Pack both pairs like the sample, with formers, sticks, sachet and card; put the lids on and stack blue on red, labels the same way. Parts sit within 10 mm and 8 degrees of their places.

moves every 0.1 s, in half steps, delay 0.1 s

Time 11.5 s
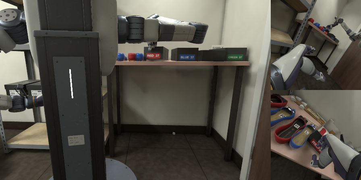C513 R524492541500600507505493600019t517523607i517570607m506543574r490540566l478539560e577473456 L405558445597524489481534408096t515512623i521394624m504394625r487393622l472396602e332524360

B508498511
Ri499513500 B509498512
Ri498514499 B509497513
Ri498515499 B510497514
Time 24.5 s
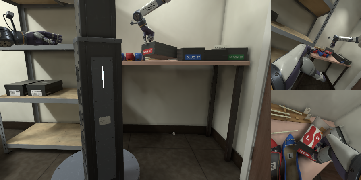C513 R523477569504599489577504564004t516533624i516560625m506543574r490540566l478539559e563396511 L393479463595524520511534406096t515512623i521394624m504394625r487393622l472396602e350445358

Rt499503500i500495500
Ri501495500
Rt500503501i501495500
Rt500503501i500495500
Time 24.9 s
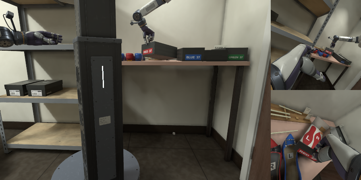C513 R523477569504599489577504564000t515536624i516555626m506543574r490540566l478539559e563396511 L393479463595524520511534406096t515512623i521394624m504394625r487393622l472396602e350445358

Rt500504500
Rt500502499i500498499
R504490501499500504500t501513495i502488495m500500498r500500499l501500499
R510474503498502513500t503524490i504478490m500500497r500500497l501500497
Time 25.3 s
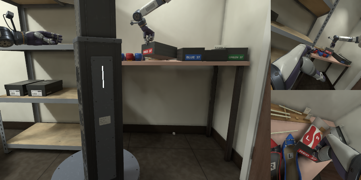C513 R523477569504599489577504564000t515537625i517551625m506543574r490540566l478539559e563396511 L393479463595524520511534406096t515512623i521394624m504394625r487393622l472396602e350445358

R511460498498502520500t505533484i506473484m500500497
R510454490498502523500t504533484i505474485m500500497r500500497
R499454477498500520500t504534484i506471483m500500497r500500497l501501498e523490450
R486458468497498518500t504532485m500500497l501501498
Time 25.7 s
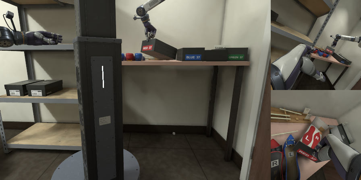C513 R525469568491599487576515563000t515539624i517550625m506544571r490540562l479539556e566392504 L393479463595524520511534406096t515512623i521394624m504394625r487393622l472396602e350445358

R477468457495494514500m500500497r500500497l500501498
R479478446496488509500
R483484444497484505500i507469482m500500497r500501497l500500498
R490490449498484503500
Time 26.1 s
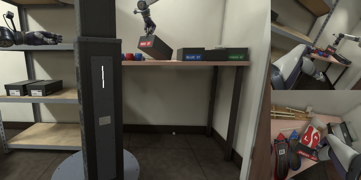C513 R521463559483597484571523566000t514540624i517550625m506544567r490540559l479540554e570391495 L393479463595524520511534406096t515512623i521394624m504394625r487393622l472396602e350445358

R492496463499488502500m500500497r500501498l500501498
R497500480
hold
Rm500501499r499501499l500501499
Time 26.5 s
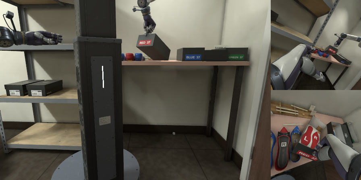C513 R519462553484597483566524571000t514540624i517550625m506544564r490541557l478541552e571389489 L393479463595524520511534406096t515512623i521394624m504394625r487393622l472396602e350445358

hold
R503500500500496500500
R514502490500486500500m500501499r500502499
R528504478501476498500
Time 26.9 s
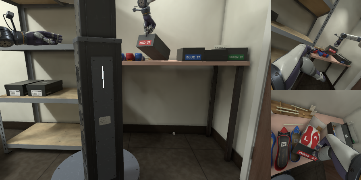C513 R520462553484597482565524572000t514540624i517550625m506545563r490542556l478542551e572389489 L393479463595524520511534406096t515512623i521394624m504394625r487393622l472396602e350445358

R538504471504468498500
R542506468504464498500
R545510468504464498500
R548512468504466498500e501476420
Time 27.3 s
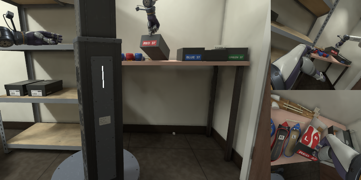C513 R528464547489598481548522585000t514540624i517550625m506545562r490543556l478542551e573384477 L393479463595524520511534406096t515512623i521394624m504394625r487393622l472396602e350445358

R552518465507466497500
R553522467508468499500
R556526466508468499500
R558528467508470499500
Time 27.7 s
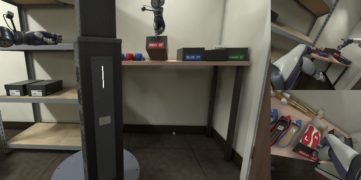C513 R538468540495599484527517595000t514540624i517550625m506545562r490543556l478542551e572379462 L393479463595524520511534406096t515512623i521394624m504394625r487393622l472396602e350445358

R551534470511474498500t506531485
R545538475511478498500
R534544480513482499500
R528546485513488499500
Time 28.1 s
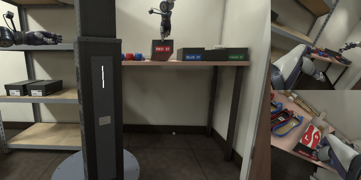C513 R548475535499600490510510599000t515540624i517550625m506545562r490543556l478542551e570376453 L393479463595524520511534406096t515512623i521394624m504394625r487393622l472396602e350445358

R517546490511492498500
R511542495508496499500
R503538500507498500500
R502532501
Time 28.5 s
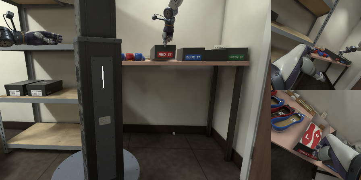C513 R552484533500600498505502600000t515540624i517550625m506545562r490543556l478542551e571384448 L393479463595524520511534406096t515512623i521394624m504394625r487393622l472396602e350445358

R499520502503500500500
hold
hold
hold
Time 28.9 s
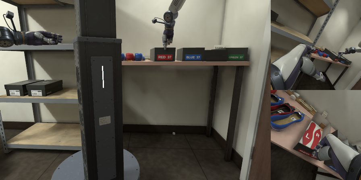C513 R552487534500600500505500600000t515540624i517550625m506545562r490543556l478542551e571390446 L393479463595524520511534406096t515512623i521394624m504394625r487393622l472396602e350445358

hold
R496500502500504500500
R490500503500508500500
R488498504500512500500
R488498504500512500500
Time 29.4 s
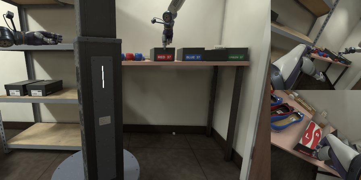C513 R550487534500600500509500600000t515540624i517550625m506545562r490543556l478542551e571392445 L393479463595524520511534406096t515512623i521394624m504394625r487393622l472396602e350445358

hold
hold
R500500500
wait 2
Rt503517494i503484493
Rt500499500i500499500
Rt500498500i500502500
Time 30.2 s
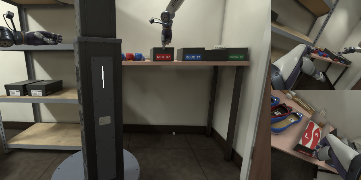C513 R549487534500600500513500599000t514539624i517550625m506545562r490543556l478542551e570395444 L393479463595524520511534406096t515512623i521394624m504394625r487393622l472396602e350445358

Rt500496500i499504500
Rt501492500i499511500m500499503r500499502l500499501
Rt501492499i499511499m500500504r500496504l501498505
Rt501496500i499508500m500499507r500499505l500499503
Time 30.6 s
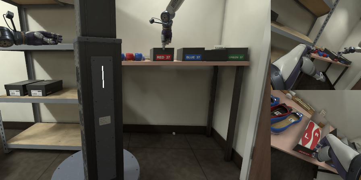C513 R549487534500600500513500599001t514534625i516555625m506545563r490543556l478542551e570395444 L393479463595524520511534406096t515512623i521394624m504394625r487393622l472396602e350445358

Rt501500500m500497505r500499503l501498506
R502486501500502500500t500502500m500498505r500501504e503474507
R503458502m500500505e501442516
R514446515500516500500r500501503l500500502e501452513
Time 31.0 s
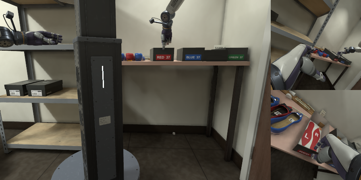C513 R549486534500600500513500599007t515531624i515563625m506542570r490541561l479539557e571394444 L393479463595524520511534406096t515512623i521394624m504394625r487393622l472396602e350445358

R534462532500540500500r500500502
R551484546500560500500
R561496553500568500500r500499501
R561500556500568500500r500499501
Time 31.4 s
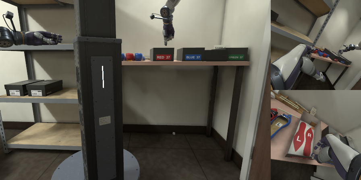C513 R555479540500600500536500593007t515531624i515563625m506544574r490541565l478539559e571392447 L393479463595524520511534406096t515512623i521394624m504394625r487393622l472396602e350445358

R561500556500568500500
R559500554498570499500
R559500554500570497500r500500501e506532585
R559500554500568497500e502528587
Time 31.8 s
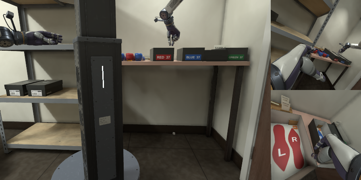C513 R567478551499600500575501566007t515531624i515563625m506544574r490540565l478539559e574400460 L393479463595524520511534406096t515512623i521394624m504394625r487393622l472396602e350445358

R559500554501568498500
R558500553500568500500
R558500553500568500500
R551500546498558499500
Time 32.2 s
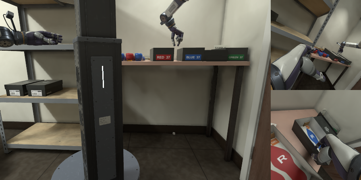C513 R580479562499600500597501523007t515531624i515563625m506544574r490540566l478539559e573404478 L393479463595524520511534406096t515512623i521394624m504394625r487393622l472396602e350445358

R539500535500544497500
R524500522500528497500
R510498510
R502498501500502500500
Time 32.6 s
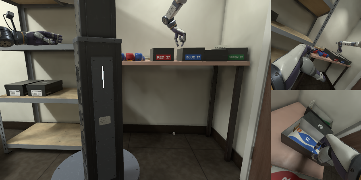C513 R588479569500600500600500491007t515531624i515563625m506544574r490540566l478539559e570403493 L393479463595524520511534406096t515512623i521394624m504394625r487393622l472396602e350445358

hold
hold
R501520498
R501536498
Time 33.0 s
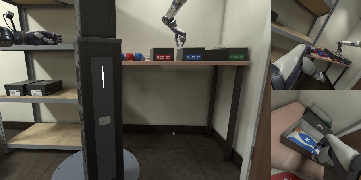C513 R588478569500600500599500489007t515531624i515563625m506544574r490540566l478539559e570403493 L393479463595524520511534406096t515512623i521394624m504394625r487393622l472396602e350445358

R501544498
R500538500
R500526500
R500510500
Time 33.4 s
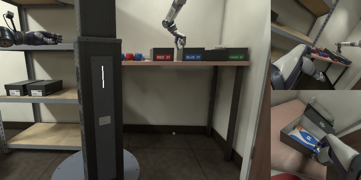C513 R588486569500600500599500490007t515531624i515563625m506544574r490540566l478539559e569402497 L393479463595524520511534406096t515512623i521394624m504394625r487393622l472396602e350445358

hold
hold
hold
Rt500504500i500496500
hold
